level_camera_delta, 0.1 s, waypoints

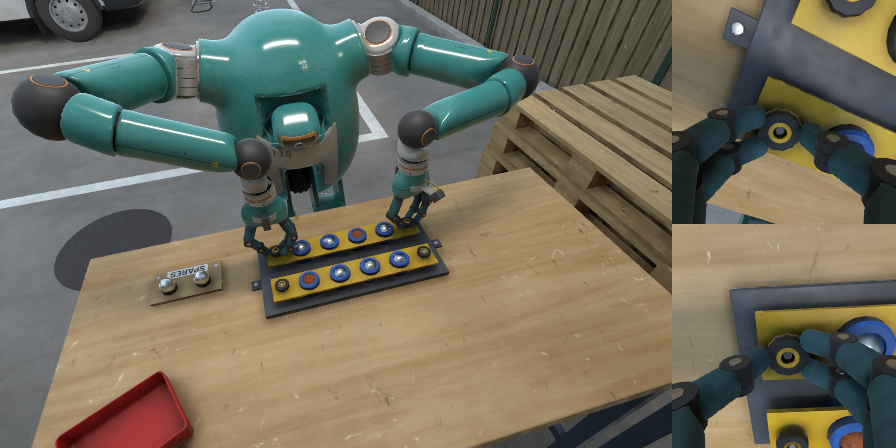R -168 587 531, 0 100 0, 97 0 25, 20, tips 0 -18 145, 12 19 146, -12 19 146. L 133 588 607, 0 100 0, -81 0 -58, 20, tips 0 18 144, 12 -20 146, -12 -18 146. Base. Camera 1493, -4 70 71, 100 5 0

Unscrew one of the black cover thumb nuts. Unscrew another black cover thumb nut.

R501499500500389501485t500519492i500484494m500486495 L503499499500390499486t500476488i500520492m500518493 B500500500
